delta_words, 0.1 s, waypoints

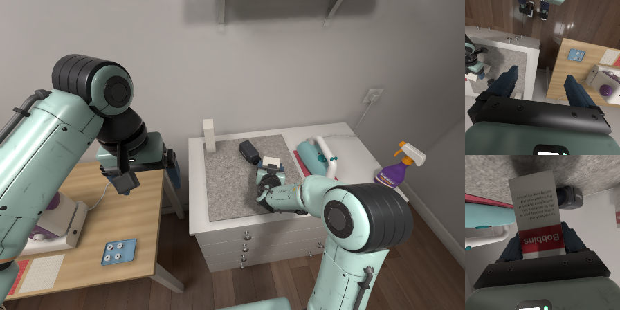R 150 621 479, 17 44 88, -98 0 19, 69. L -170 353 226, 0 100 0, -99 0 -15, 94. Camera 753, 0 76 65, 100 0 0

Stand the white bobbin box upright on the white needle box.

R left 70 up 60 away 40 tipaway 0 close 2 L away 1 tipaway 0
